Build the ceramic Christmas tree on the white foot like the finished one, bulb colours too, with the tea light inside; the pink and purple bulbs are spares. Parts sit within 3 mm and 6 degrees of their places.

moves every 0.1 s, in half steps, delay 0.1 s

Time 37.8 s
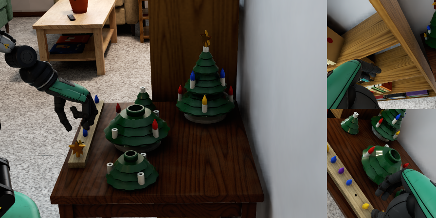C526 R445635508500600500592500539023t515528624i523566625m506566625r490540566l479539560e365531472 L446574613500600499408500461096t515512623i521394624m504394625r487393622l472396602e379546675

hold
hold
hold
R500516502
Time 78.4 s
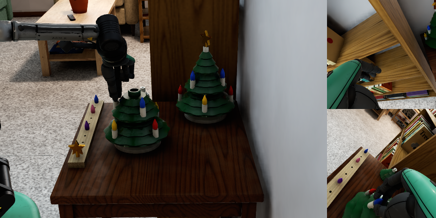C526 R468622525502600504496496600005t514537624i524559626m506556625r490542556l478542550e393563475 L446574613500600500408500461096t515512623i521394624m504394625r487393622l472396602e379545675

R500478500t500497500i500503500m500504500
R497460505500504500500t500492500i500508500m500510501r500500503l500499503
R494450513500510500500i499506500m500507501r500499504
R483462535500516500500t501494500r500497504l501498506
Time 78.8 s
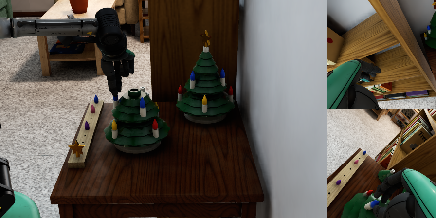C526 R468617525502600504497496600013t514534624i524563626m506561625r490542557l478542551e392562474 L446574613500600500408500461096t515512623i521394624m504394625r487393622l472396602e379545675

R472484560500520500500i500500499r500498505l500499503
R465508582500526502500r500500504l501498504
R462526592498530502500r500500504l501499503
R460538594498530502500
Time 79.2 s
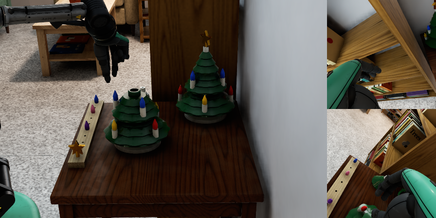C526 R463612537502600503512497599022t515528624i524566625m506566626r490540563l478540556e389558472 L446574613500600500408500461096t515512623i521394624m504394625r487393622l472396602e379545675

R460544594500530500500r500500502l500500502
R460548592500532502500
R460548592500532502500r500500501
R462548590500532502500
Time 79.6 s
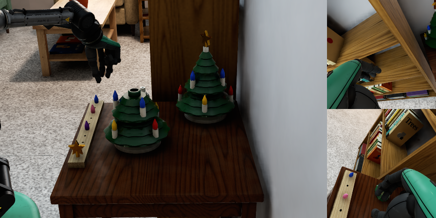C526 R454621557501600501534499594023t515528624i524566625m506566626r490540565l479539559e390560473 L446574613500600500408500461096t515512623i521394624m504394625r487393622l472396602e379545675

R462550588500530500500
R468550575500528500500
R476546560500524500500
R487538536500518500500
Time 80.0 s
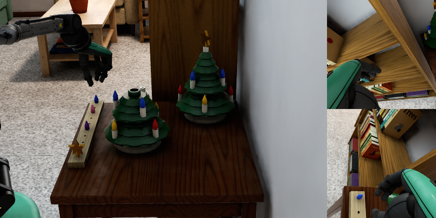C526 R446631575500600500554500584023t515528624i524566625m506566626r490540566l479539559e398571478 L446574613500600500408500461096t515512623i521394624m504394625r487393622l472396602e379545675

R492530517500510500500e512514511
R497518505
R500508500500502498500
hold
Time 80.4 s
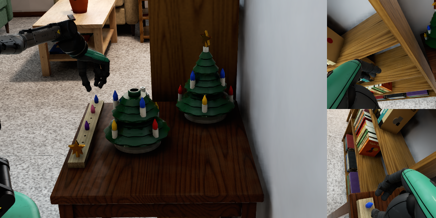C526 R444637581500600500561500580023t515528624i524566625m506566626r490540566l479539559e401576482 L446574613500600500408500461096t515512623i521394624m504394625r487393622l472396602e379546675

hold
hold
hold
R502514502500500502500
R503528504
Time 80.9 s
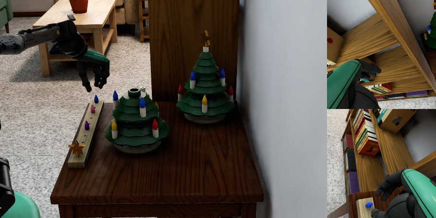C526 R444637580500600500561500579023t515528624i524566625m506566626r490540566l479539559e401576482 L446574613500600500408500461096t515512623i521394624m504394625r487393622l472396602e379546675

R501536504
R500536502
R500532500
R498526500
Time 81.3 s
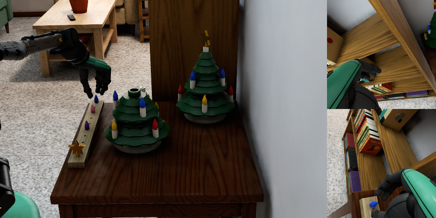C526 R444644581499600500561500579023t515528624i524566625m506566626r490540566l479539559e402579483 L446574613500600500408500461096t515512623i521394624m504394625r487393622l472396602e379546675

R500518500
R500514500
hold
hold
